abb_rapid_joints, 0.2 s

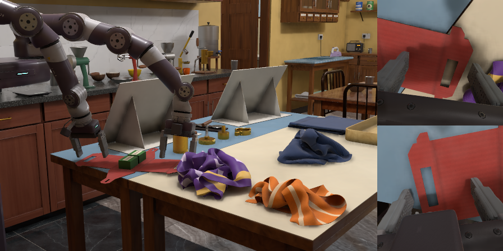R joints -63 61 40 57 48 11 -90, 252 255 831, -1 29 -96, 96 28 7, 94. L joints 26 90 4 42 13 50 -108, 533 375 831, -2 -20 -98, 96 27 -7, 94. Torso joints 843. Base. Camera 1382 -800 1256, -55 81 -21, 83 56 -1
T_ROB_R: MoveAbsJ [-62.8,60.6,39.6,57.3,48.1,11.2,-90.3], vmax, fine, tool0;
T_ROB_R: g_MoveTo 94.0;
T_ROB_L: MoveAbsJ [25.7,89.7,4.0,42.2,12.8,50.5,-108.4], vmax, fine, tool0;
T_ROB_L: g_MoveTo 94.0;
Set_torso [843.3];
Set_base [0.0,0.0,0.0];

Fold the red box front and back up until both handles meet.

T_ROB_R: MoveAbsJ [-62.1,58.6,40.8,61.8,45.8,6.9,-89.4], vmax, fine, tool0;
T_ROB_L: MoveAbsJ [26.1,93.5,1.6,38.1,10.5,54.2,-106.6], vmax, fine, tool0;
Set_base [-0.1,0.1,0.0];
